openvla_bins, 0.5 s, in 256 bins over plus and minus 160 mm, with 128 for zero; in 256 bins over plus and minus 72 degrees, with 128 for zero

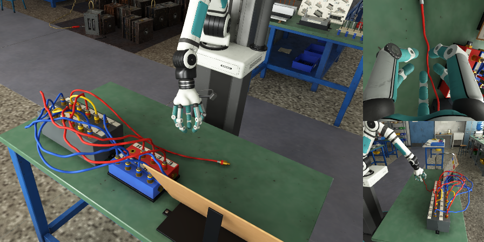R 30 23 1173, 7 97 25, -95 14 -28, 41, tips 0 -29 146, 27 -9 147, 17 23 147, -17 23 147, -27 -9 147. Base. Camera 798, 6 -82 -57

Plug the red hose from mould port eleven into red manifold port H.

183 159 109 148 158 138 67 128 128 128 128 128 128 128 128 128 128 128 128 128 128 128 128 128 128
